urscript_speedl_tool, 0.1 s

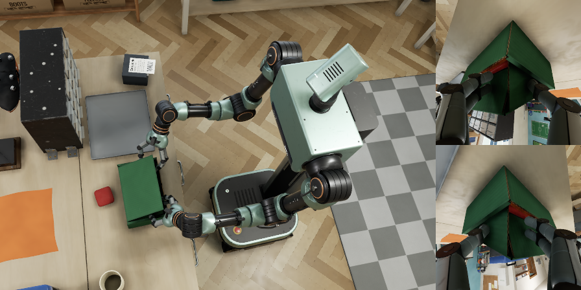R -101 1546 580, -25 75 -61, 89 -7 -46, 58, tips 0 -40 145, 12 35 147, -12 35 146. L -54 1546 395, -51 75 42, -57 8 -82, 57, tips 0 40 145, 12 -33 147, -12 -35 146. Base. Camera 1652, 10 91 40, 99 -11 0

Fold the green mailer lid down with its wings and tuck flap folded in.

speedl(in_tool([-0.001, 0.004, 0.000, 0.00, 0.00, 0.00]), a=5) # right
rq_move(169) # right
set_thumb([0.000, 0.000, 0.000]) # right
set_index([0.000, 0.000, 0.000]) # right
set_middle([0.000, 0.000, 0.000]) # right
speedl(in_tool([0.000, 0.000, 0.000, 0.01, 0.02, 0.00]), a=5) # left
rq_move(169) # left
set_thumb([0.000, 0.000, 0.000]) # left
set_index([0.000, 0.000, 0.000]) # left
set_middle([0.000, 0.000, 0.000]) # left
set_base([0.000, 0.000, 0.00])
